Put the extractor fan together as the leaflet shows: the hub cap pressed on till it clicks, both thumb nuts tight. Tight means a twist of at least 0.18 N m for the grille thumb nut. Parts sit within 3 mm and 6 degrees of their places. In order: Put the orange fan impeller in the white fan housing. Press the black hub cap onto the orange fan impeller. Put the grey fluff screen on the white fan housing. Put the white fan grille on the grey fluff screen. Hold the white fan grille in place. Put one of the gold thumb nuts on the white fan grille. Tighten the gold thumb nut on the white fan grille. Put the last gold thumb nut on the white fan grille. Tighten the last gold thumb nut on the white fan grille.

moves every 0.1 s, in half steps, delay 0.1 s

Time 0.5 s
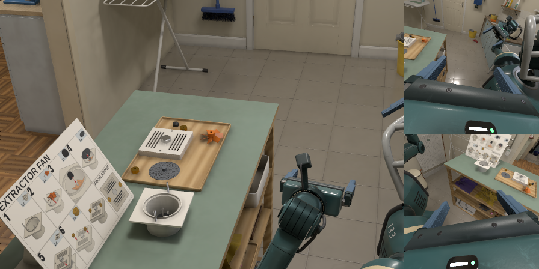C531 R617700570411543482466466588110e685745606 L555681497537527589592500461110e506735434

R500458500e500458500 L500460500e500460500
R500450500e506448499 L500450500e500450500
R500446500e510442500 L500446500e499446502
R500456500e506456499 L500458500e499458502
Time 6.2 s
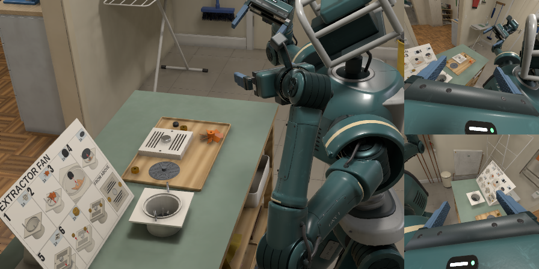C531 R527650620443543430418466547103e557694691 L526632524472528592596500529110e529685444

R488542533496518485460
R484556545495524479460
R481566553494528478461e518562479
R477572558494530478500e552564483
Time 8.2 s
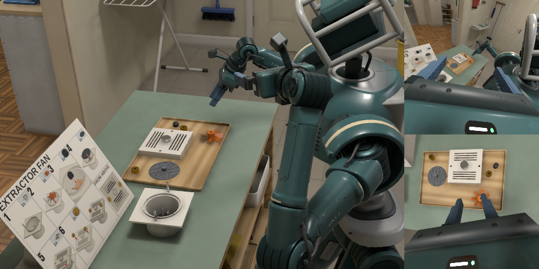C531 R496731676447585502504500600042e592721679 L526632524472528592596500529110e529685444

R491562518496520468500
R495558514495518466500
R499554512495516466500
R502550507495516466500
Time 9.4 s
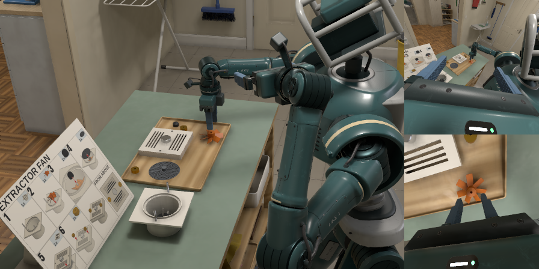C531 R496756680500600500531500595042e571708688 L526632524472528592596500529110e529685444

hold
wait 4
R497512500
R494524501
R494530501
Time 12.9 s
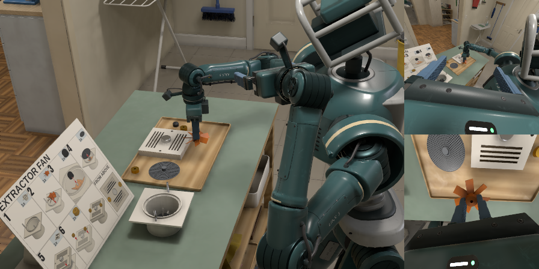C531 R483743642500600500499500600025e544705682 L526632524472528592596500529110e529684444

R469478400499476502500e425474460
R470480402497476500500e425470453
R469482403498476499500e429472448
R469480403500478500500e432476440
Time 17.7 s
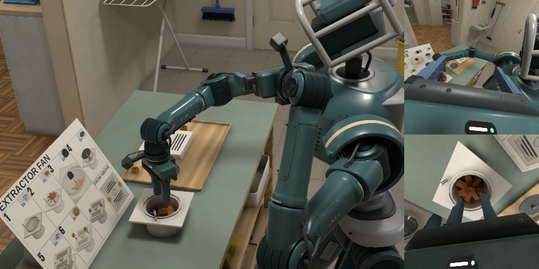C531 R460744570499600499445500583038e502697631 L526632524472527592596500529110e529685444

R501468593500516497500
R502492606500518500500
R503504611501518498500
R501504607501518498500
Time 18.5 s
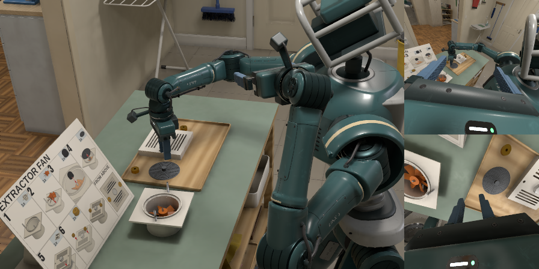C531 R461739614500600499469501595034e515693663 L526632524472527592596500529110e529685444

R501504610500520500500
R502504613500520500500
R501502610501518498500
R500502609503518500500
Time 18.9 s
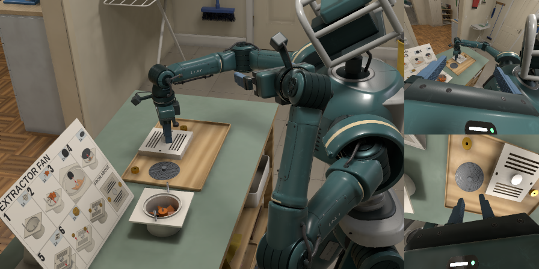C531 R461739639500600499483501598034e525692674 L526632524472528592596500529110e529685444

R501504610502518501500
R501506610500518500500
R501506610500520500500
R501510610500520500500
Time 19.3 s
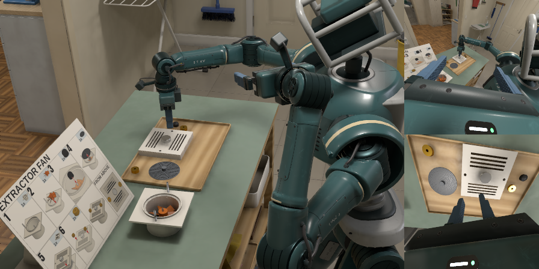C531 R462740662500600499496501600034e533690681 L526632524472528592596500529110e529685444

R502514608503520500500
R502520608503520500500
R500528604500522500500
R500538599500522500500
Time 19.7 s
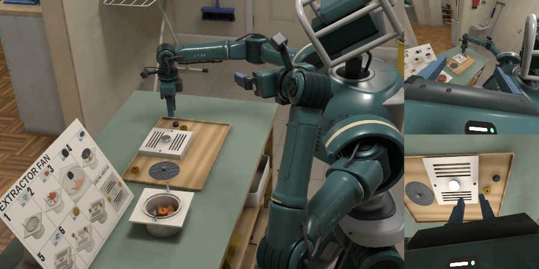C531 R462744686500600500512500599034e537689684 L526632524472528592596500529110e529685444

R499552586502522501500
R500562567502520501500
R500556540502514501500
R500542517502508501500
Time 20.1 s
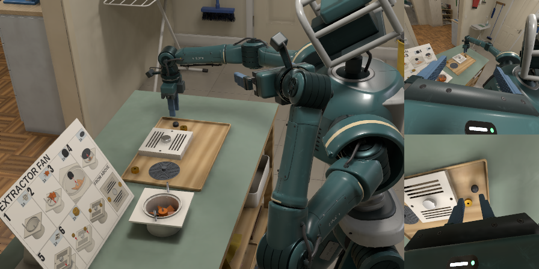C531 R463755703500600499527501596034e534692681 L526632524472528592596500529110e529685444

R498524503
R500512500
hold
hold
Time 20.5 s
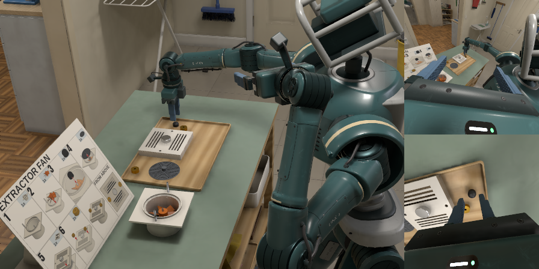C531 R463760704500600500529500596034e533694680 L526632524472528592596500529110e529685444

R498500499
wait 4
R500510500
R499522502
R499528502
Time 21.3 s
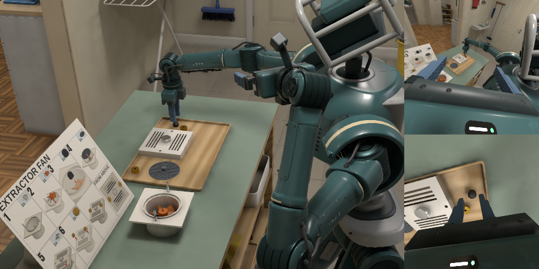C531 R463762704500600500529500596034e533694680 L526632524472528592596500529110e529685444

R500530500
R502528501
R500522500
R500512500
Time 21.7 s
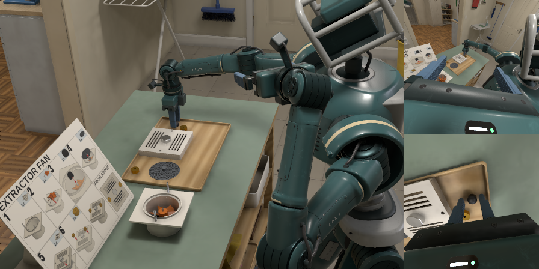C531 R463768705500600500529500596034e531697678 L526632524472528592596500529110e529685444

hold
hold
R502500501500502500466
hold
R500500500
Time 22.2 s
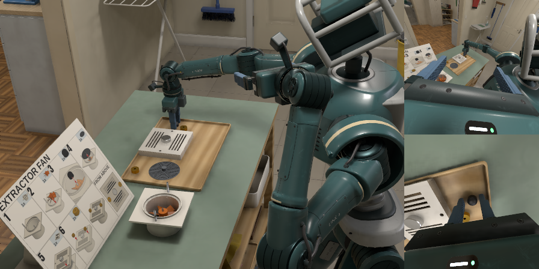C531 R463769705500600500530500595031e531698677 L526632524472528592596500529110e529685444

hold
hold
hold
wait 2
R500484500500498500500
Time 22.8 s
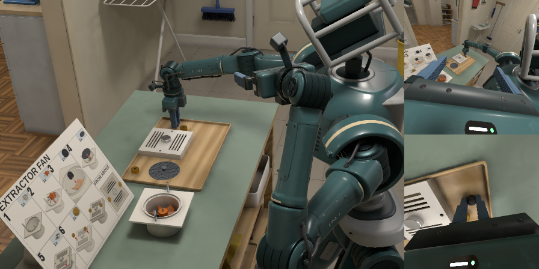C531 R463769705500600500530500595020e531698677 L526632524472528592596500529110e529685444

R498462499500496500500
R499436494500494500500
R499420482500490500500
R500416460498486499500
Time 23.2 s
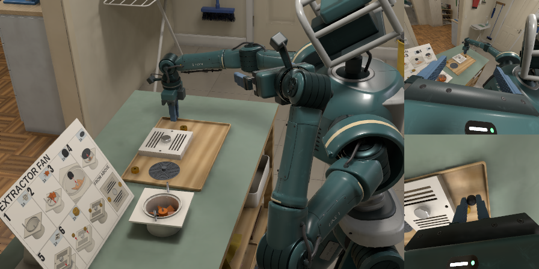C531 R462759704499600500527500596020e533695679 L526632524472528592596500529110e529685444

R499422437498482499500
R499440420498480499500
R499454407498480499500
R497468399498482499500
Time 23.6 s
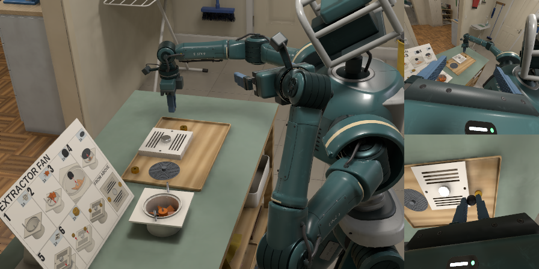C531 R462744689500600500513500599020e537689684 L526632524472528592596500529110e529685444

R497476396500482500500
R497486396500480500500
R498490397498480499500
R498494394498482499500
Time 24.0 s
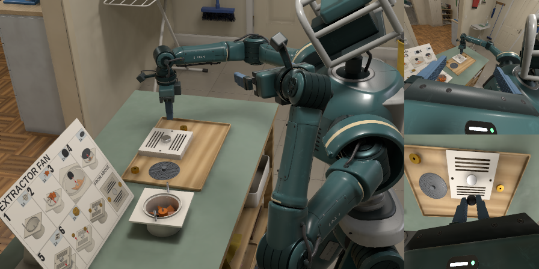C531 R461739667500600500499500600020e535689683 L526632524472528592596500529110e529685444

R498498394498482499500
R498500394500482500500
R497500396500482500500
R498500394500482500500
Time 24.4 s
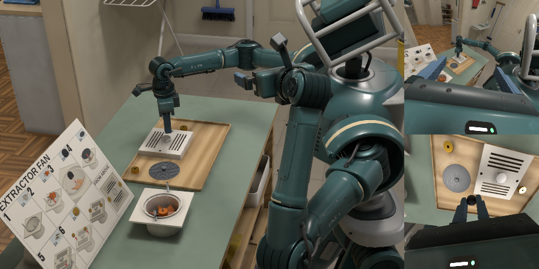C531 R461738644500600500485500599020e529691677 L526632524472528592596500529110e529685444

R500500396498482499500
R499500393497482500500
R497500396499482502500
R496500393500482500500
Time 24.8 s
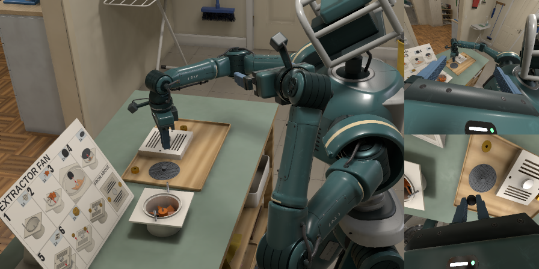C531 R460738621500600499472501596020e520693668 L526632524472528592596500529110e529685444

R497500396500482500500
R498500397500482500500
R498500394499482502500
R499500393499482502500
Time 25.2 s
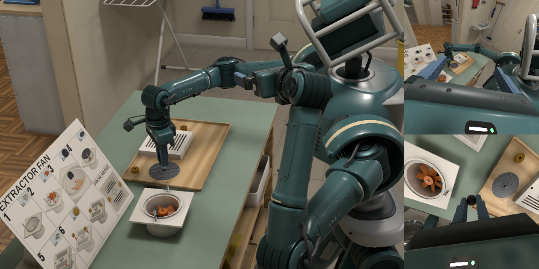C531 R459738598500600500459500591020e510695655 L526632524472528592596500529110e529684444

R500500396500484500500
R498500402500484500500
R497502409497484500500
R498508434497488500500
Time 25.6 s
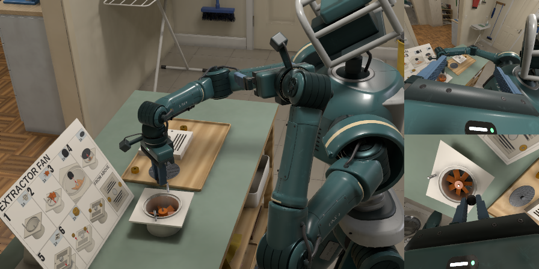C531 R459738576501600500448500585020e503694637 L526632524472528592596500529110e529684444

R500514460500494500500
R499512484500498500500
R501508496
hold
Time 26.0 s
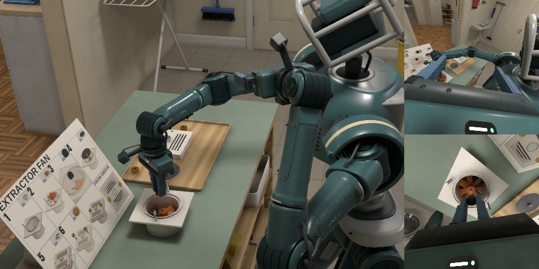C531 R458741568501600500444501583020e501695629 L526632524472528592596500529110e529684444

hold
hold
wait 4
R502516501
R502534501
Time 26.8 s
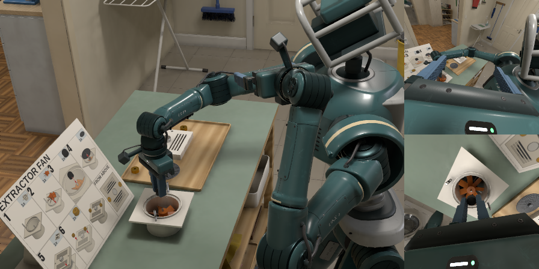C531 R459741568500600499444501583020e501695629 L526632524472528592596500529110e529685444

R502548501
R503554500
R503546500
R503532500
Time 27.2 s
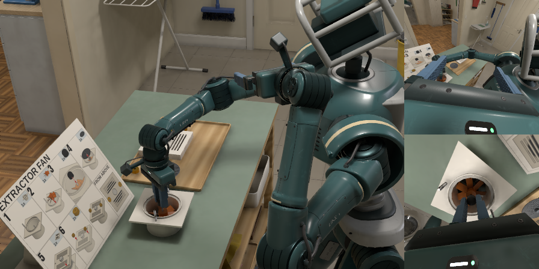C531 R459752568501600500444501583020e503699629 L526632524472528592596500529110e529685444

R502524501
R500524500
R500524500
R500524500
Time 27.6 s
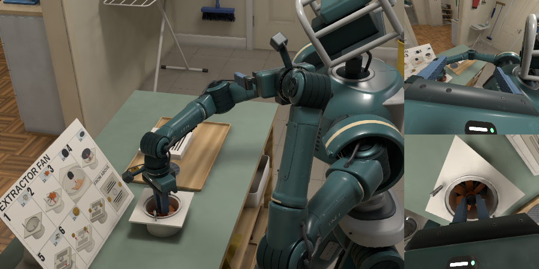C531 R459756568501600499444501583020e503702629 L526632524472528592596500529110e529685444

hold
R499524502
hold
hold
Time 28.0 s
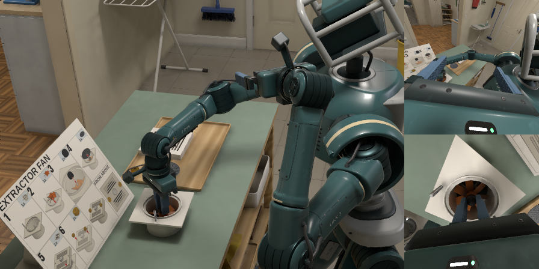C531 R459757568500600499444501583021e504702629 L526632524472527592596501529110e529685444

R499516502
R499510502
R499504502
R499498502
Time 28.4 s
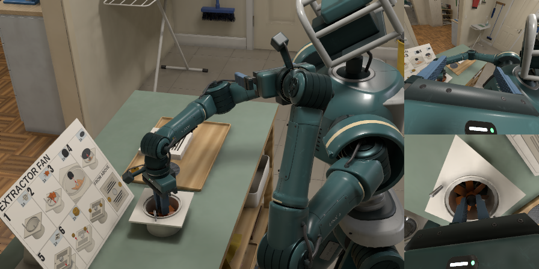C531 R459757568500600499444501583020e504702629 L526632524472528592596500529110e529685444

R499496502
hold
hold
R500496500502500501514
hold
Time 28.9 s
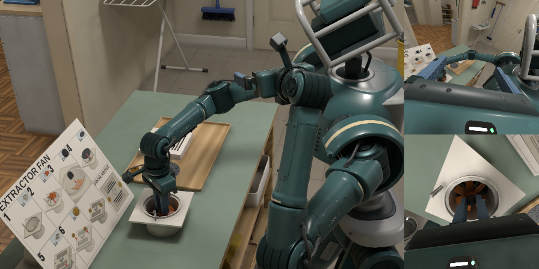C531 R459757568501600499444501583020e504702629 L526632524472528592596500529110e529684444

R500498500500500500500
hold
R500498500
R500482500
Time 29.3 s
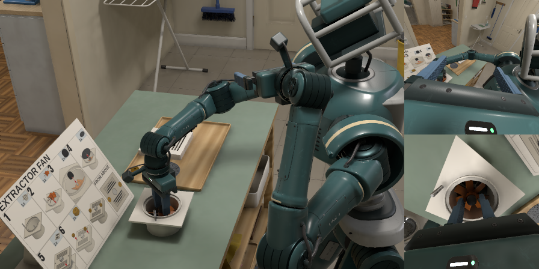C531 R459756568500600500444500583034e503702629 L526632524472528592596500529110e529684444

R502460501
R501434508499502502500
R500416520496504505497
R499436552492510514500
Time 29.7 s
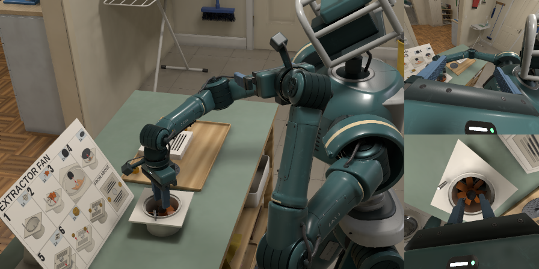C531 R459748569500600499445500583034e503698631 L526632524472527592596500529110e529685444

R500464584486516522500
R502488603484518525500
R500500604485520527500
R500506604487520528500
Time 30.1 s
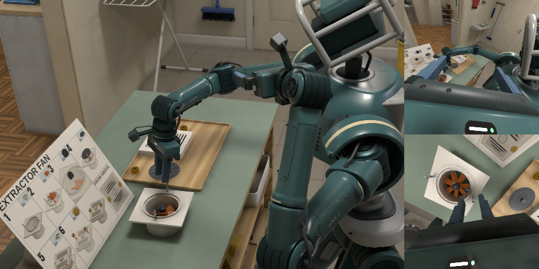C531 R459738585484598492453500588031e509696651 L526632524472528592596500529110e529685444

R501506607486520529500
R501510607488520531500
R501514610490522530500
R502524606492522528500
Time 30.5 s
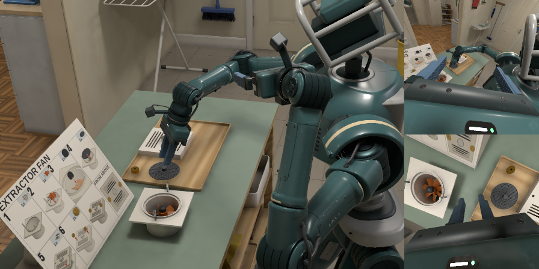C531 R460740608461591487467500595031e527698674 L526632524472527592596500529110e529685444

R501536600492520528500
R500554584494518525500
R502568566496516519500
R500560537499512512500
